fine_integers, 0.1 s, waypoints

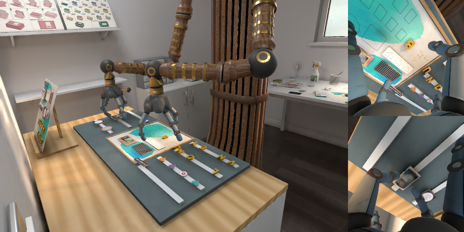R 589 -373 56, 0 0 -100, 100 0 0, 53, tips 0 -36 179, 144 0 159, 0 36 179, -146 0 157. L 564 91 77, 1 0 -100, -100 -2 -1, 153, tips 0 89 179, 146 0 157, 0 -84 179, -146 0 157. Base. Camera 1046 874 505, -55 -75 -36, -79 60 -6
58934,-37285,5554,22140,22238,-16,5270,0,-3596,17854,14398,1,15945,20,3634,17903,-14627,2,15731,56442,9114,7726,-22310,21947,-133,15300,0,8901,17892,14636,2,15714,2,-8359,17861,-14578,0,15736,0,0,0

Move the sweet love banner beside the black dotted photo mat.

58939,-37275,5551,22082,22171,137,5271,0,-3601,17807,14637,1,15770,20,3695,17821,-14662,3,15748,58751,10234,7783,-22091,22121,-197,12898,0,7836,17885,14605,2,15770,3,-6827,17867,-14513,0,15799,-12,-40,-1
